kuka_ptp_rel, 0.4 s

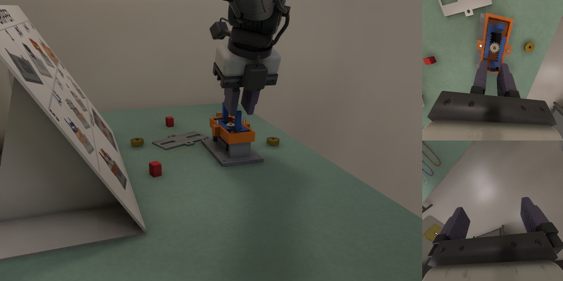R joints 111 11 -87 93 -66 88 22, 446 68 321, -4 14 -99, 88 -46 -10, 94. L joints 99 56 -111 88 -95 59 33, 620 392 104, 34 -1 -94, -3 -100 0, 21. Torso joints 257. Base. Camera 27 653 264, 89 -31 -33, -33 -94 1

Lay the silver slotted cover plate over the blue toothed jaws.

R: PTP_REL {A1 0.00, A2 -0.04, A3 0.00, A4 -0.06, A5 -0.01, A6 0.00, A7 -0.02}
L: PTP_REL {A1 0.70, A2 0.27, A3 0.44, A4 0.27, A5 0.21, A6 0.93, A7 -0.11}
L: GRIP(68.1)
